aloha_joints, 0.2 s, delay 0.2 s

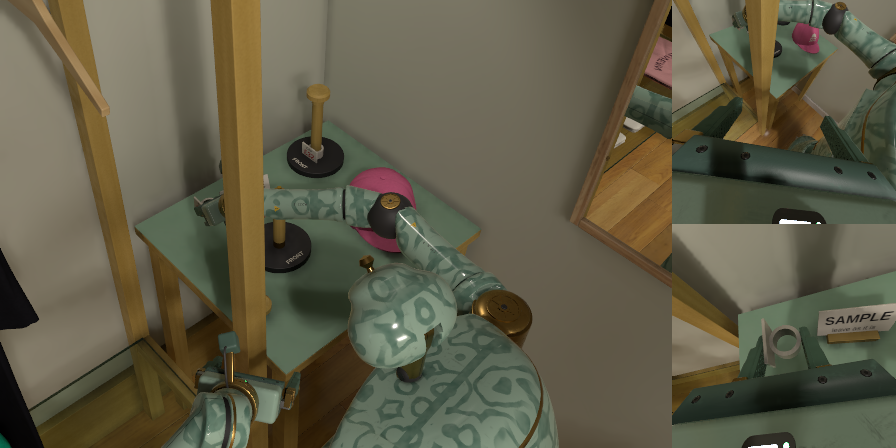R joints 109 20 -100 58 -145 60 48, 842 -199 101, 77 -11 -63, -14 -99 1, 43. L joints 108 62 -20 144 -89 100 5, 329 150 352, 40 -68 -61, -86 -50 0, 110. Torso joints 154. Base. Camera -151 594 1349, 43 -55 -72, -75 -66 5
[1.887, 1.080, -0.343, 2.506, -1.547, 1.737, 0.084, 1.00, 1.905, 0.357, -1.745, 1.006, -2.531, 1.041, 0.835, 0.39, 0.154, 0.000, 0.000, 0.000]

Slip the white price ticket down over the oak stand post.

[1.887, 1.080, -0.343, 2.506, -1.547, 1.738, 0.084, 1.00, 1.950, 0.353, -1.737, 1.011, -2.501, 1.084, 0.790, 0.38, 0.154, 0.000, 0.000, 0.000]
